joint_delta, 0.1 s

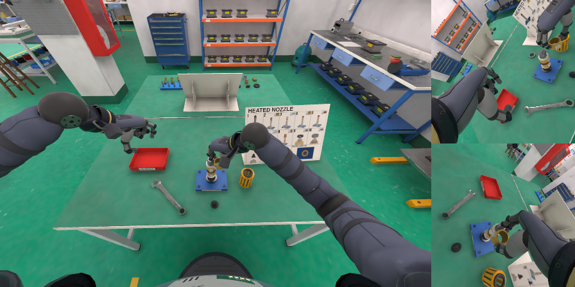R joints 40 22 -46 118 43 -88 13, 461 -12 210, -1 0 -100, 65 76 0, 30, tips 15 23 124, 24 68 125, 6 69 125, -10 43 56, -22 42 51. L joints 56 69 -45 127 73 -73 23, 466 239 309, 0 0 -100, -87 49 0, 38, tips 15 -10 114, 15 -83 115, 7 -44 74, -10 -40 66, -21 -39 60. Torso joints 775. Base. Head 0 48. Camera 129 0 685, 67 0 -74, 0 -100 0

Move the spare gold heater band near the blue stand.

R533422462426474514495485t501520495i498490498m500490496r500500500l501500500 L499501500500501501500501t500500500i500500500m500500500r500500499l500500500 B500500500
